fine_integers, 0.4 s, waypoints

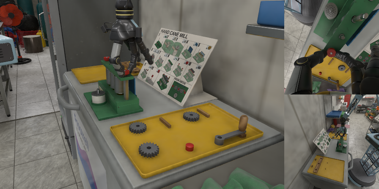R 469 -312 1039, -1 1 -100, 99 17 -1, 23, tips 0 -26 176, 30 120 161, 0 21 177, -30 119 162. Base. Camera -67 -924 1286, 65 65 -39, 70 -71 0
46899,-31229,103938,-20191,-23964,-2,2303,0,-2553,17568,3034,11954,16111,0,2080,17694,-3034,11864,16238,0,0,0

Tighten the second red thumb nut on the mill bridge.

46954,-31134,103997,-28226,-13597,76,803,0,-553,16768,3034,10678,16967,0,-520,16594,-3034,10537,17122,2,0,3
